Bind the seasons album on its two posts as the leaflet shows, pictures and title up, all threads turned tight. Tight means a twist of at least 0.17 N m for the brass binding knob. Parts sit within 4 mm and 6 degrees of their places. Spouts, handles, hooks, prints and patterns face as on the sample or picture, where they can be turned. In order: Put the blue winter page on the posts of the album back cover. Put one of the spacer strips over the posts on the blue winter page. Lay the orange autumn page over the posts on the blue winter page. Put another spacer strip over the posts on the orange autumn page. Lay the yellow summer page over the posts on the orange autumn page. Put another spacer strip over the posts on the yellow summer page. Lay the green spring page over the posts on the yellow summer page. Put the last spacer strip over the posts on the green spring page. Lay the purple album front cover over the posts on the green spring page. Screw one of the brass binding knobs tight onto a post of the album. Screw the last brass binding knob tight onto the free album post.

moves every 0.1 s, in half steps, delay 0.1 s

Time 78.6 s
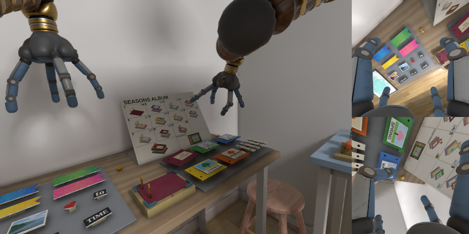C511 R553533460472591530478464591102t500436679i645500658m500558679r355500658e541476340 L416504371500600506571496570195t500610679i610500679m500390679r390500679e444479277

R518530491504484494500t500504500i501500500m500500499r499500499e518530491
R518530491504484494500m500503501r499500499e516526492
R516530494502484492500t500502501e516526498
R514530494498486490500t500501500r497500497e516528506
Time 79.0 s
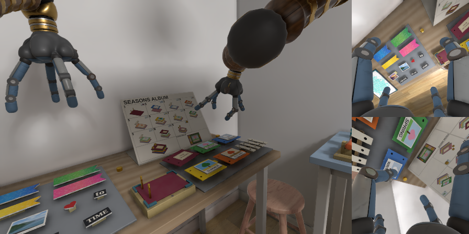C511 R556540458474592529465463586097t500441679i645500658m500557679r356500660e545483339 L417504371500600506571496570195t500610679i610500679m500390679r390500679e444479277

R514528494490486484500t500501500e509522518
R514528494483484478500m500501500e501516532
R514528496479484477500
R512528498475484475500
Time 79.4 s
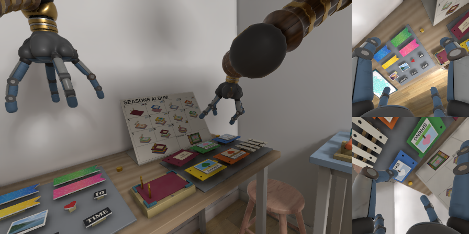C511 R559547456485598516450479584097t500442679i645500658m500558679r356500660e546488344 L416504371500600506571496570195t500610679i610500679m500390679r390500679e444479277

R512526498477486477500
R510524498482488483500
R508518496488492488500
R506512498492496494500
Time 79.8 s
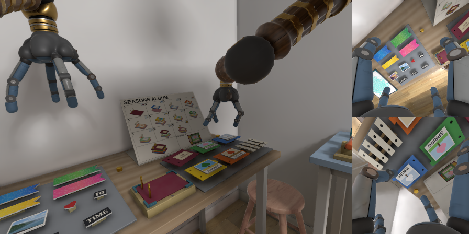C511 R561553455499600501441499580097t500442679i645500658m500558679r356500660e547490352 L416504371500600506571496570195t500610679i610500679m500390679r390500679e444479277

hold
R502500500
hold
hold
hold
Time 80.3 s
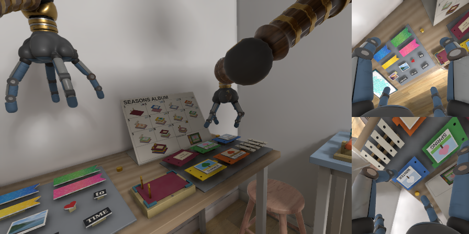C511 R561554455500600500440500580097t500442679i645500658m500558679r356500660e547490353 L416504371500600506571496570195t500610679i610500679m500390679r390500679e444479277

hold
R504500500
hold
R506498500
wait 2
R502500500t500501500m500499500r498500498
R502508498m500498500
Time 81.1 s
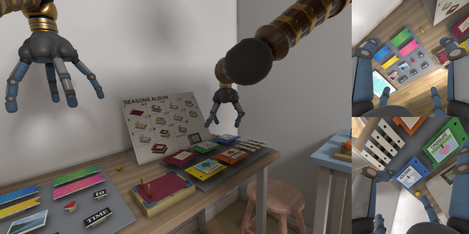C511 R562553455500600500440500580097t500442679i645500658m500558679r356500660e547491353 L416504371500600506571496570195t500610679i610500679m500390679r390500679e444479277

R504518498t500501500i499500500r499500499
R504532500t500501500i500500499r498500498
R504544500i502500498r496500496
R506548500e510512498
